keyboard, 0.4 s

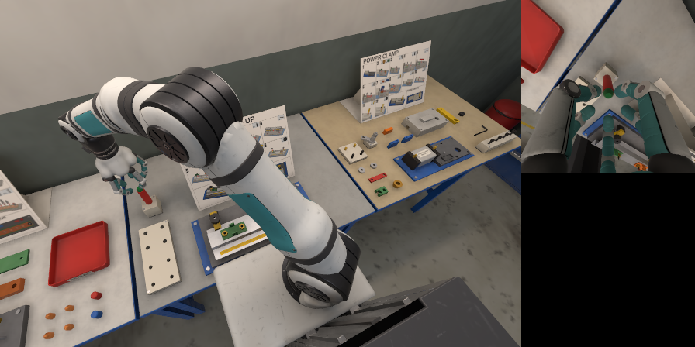R -408 624 396, 0 100 0, 98 0 20, 44, tips 0 -30 147, 28 -9 146, 18 24 146, -18 24 146, -29 -9 147. Base. Head -23 55. Camera 818, 0 82 57, 100 0 0

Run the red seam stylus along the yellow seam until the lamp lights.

> d1 f42 k3 l1
